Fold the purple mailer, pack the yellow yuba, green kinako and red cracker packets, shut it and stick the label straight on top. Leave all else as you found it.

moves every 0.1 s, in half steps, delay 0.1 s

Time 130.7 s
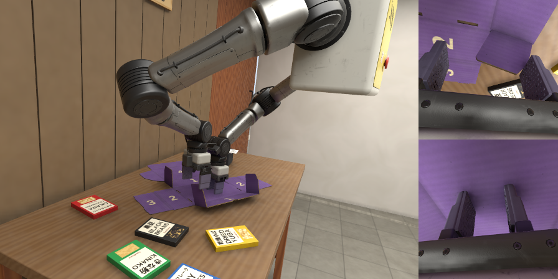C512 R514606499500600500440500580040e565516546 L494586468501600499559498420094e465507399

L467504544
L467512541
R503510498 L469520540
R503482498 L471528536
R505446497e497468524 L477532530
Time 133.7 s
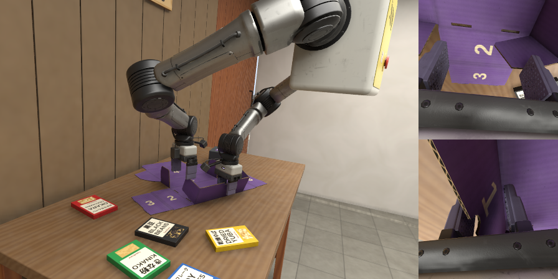C512 R525601484500600500437500578038e565517545 L483585483502600497559497419094e466506412

R500512500 L455492549
L445500562504496502500
L441504563504496502500
R511508491496500498500 L450504555
L462500544502498503500
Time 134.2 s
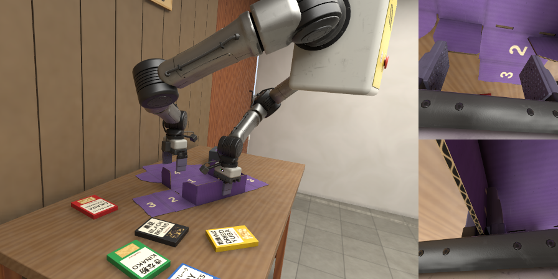C512 R524602485499600501438498578003e565518544 L470583498500600500561500421094e469505424

L481502522
hold
hold
hold
hold
R503506501 L498522501499498498500
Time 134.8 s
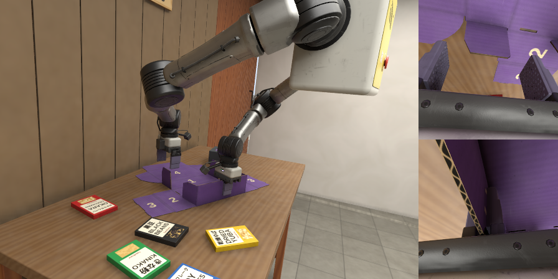C512 R524602485499600501438498578003e565518544 L466583502499600501562501421094e471505427

R501506502 L494544502e520516520
L498560501e528524525
L498560501
L502554499
L502536499500500500500
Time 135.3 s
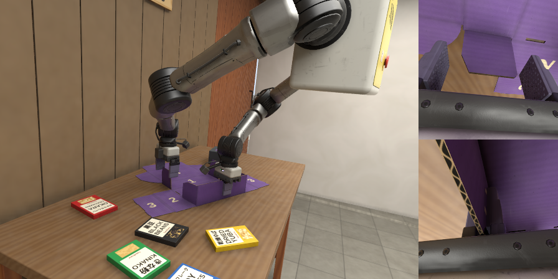C512 R524602485499600501437499578003e565518544 L465595503500600500563500422094e478511432

L507512493
L512492482
L515476476
L519464478
L522462476
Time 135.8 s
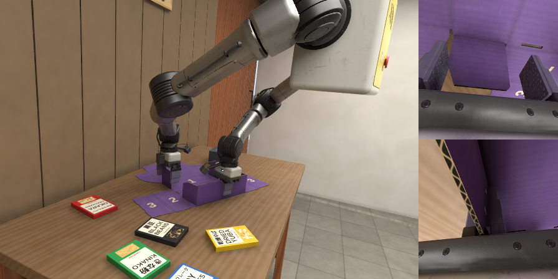C512 R524602485499600500437499578003e565518544 L468595499500600500563501422094e474510426

L525466469
L528474462
L533482459e479486464
L537490454
L540498452
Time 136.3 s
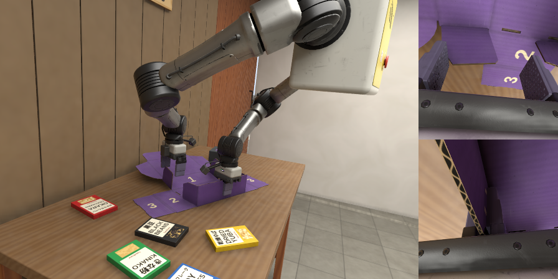C512 R524602485500600500437500577003e565518544 L473585492498600502563503422094e467505416

L542506451
L542514451494500494486
L542524451
L538530453494500494472
L527534465
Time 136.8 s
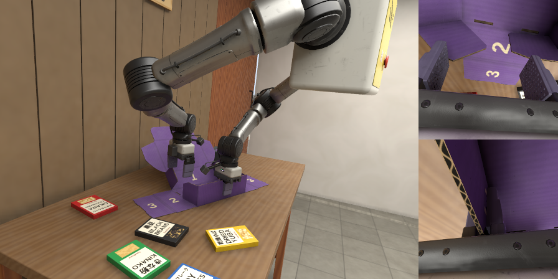C512 R524602485500600500437500577003e565518544 L480583483498600503563504422094e465505409

L515532483493500493474
L504528495
L503528498
L506528501
L512532507
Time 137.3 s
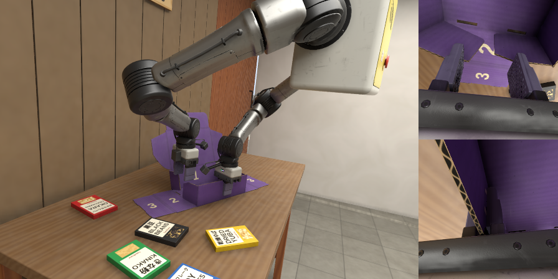C512 R524602485499600500437499578003e565518544 L484586479499600502563503422058e466507406

L520530516
L528526520
L523522516
L510522508
hold
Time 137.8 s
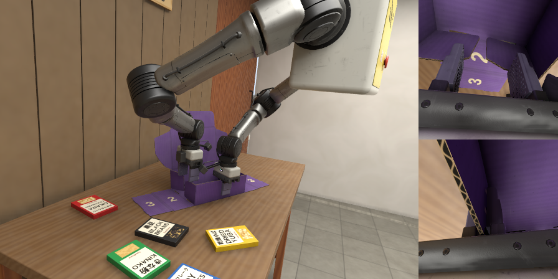C512 R523602485499600501439499579003e565518544 L488588483499600501563502422058e468509410

hold
hold
hold
L500520500496500498495
L502522499494500494500
L503522498490500492491
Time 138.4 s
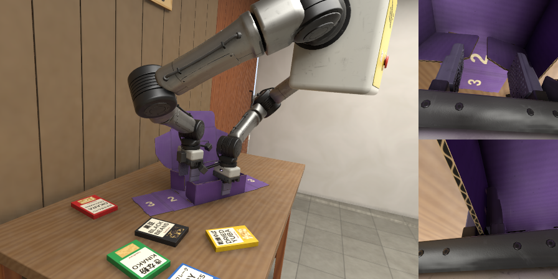C512 R523602485499600501439498579003e565518544 L488588483500600500563500422058e468509411

L502524496486500490500
L501524497485500488500
L502522499488502489500
L502522499488502489500e509504521
hold
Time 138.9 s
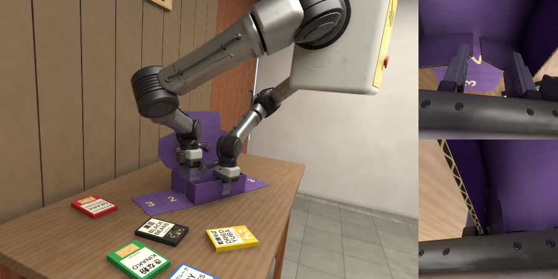C512 R523602485499600501439499579003e565518544 L489589482508599489562486423047e469509415

hold
hold
R511502498499496498522
R511492498
R511472498e494482513
R511446498e493470522
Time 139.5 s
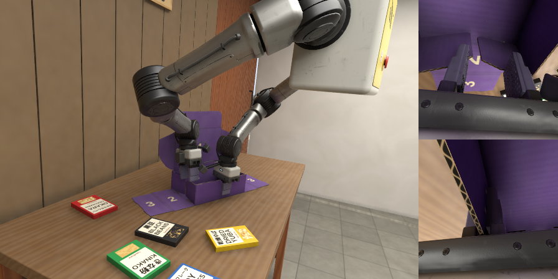C512 R523601486500600502439499579004e565517545 L489589482510599487561483423047e469509416

R509416496e495458532
R508406504498500501487 L501522497
R514426517498512501500
R525452531500524500500
R537476545500534500500
